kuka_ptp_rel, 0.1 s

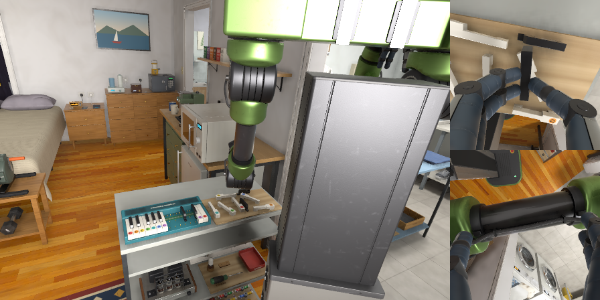R joints -5 77 129 -3 115 2, 274 -200 1612, 0 0 -100, 100 0 0, 126, tips 0 -75 146, 12 74 147, -12 74 147. L joints 7 14 78 35 -73 116, 596 221 956, 0 1 -100, 61 -79 -1, 7, tips 0 12 145, 12 -12 146, -12 -11 147. Torso joints 815. Base. Camera -619 191 1641, 92 12 -38, 15 -99 6

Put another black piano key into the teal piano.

R: PTP_REL {A1 0.00, A2 -0.03, A3 -0.04, A4 0.00, A5 0.05, A6 0.00}
L: PTP_REL {A1 3.04, A2 -1.77, A3 2.36, A4 0.74, A5 -3.04, A6 -3.09}
L: GRIP(0.0)
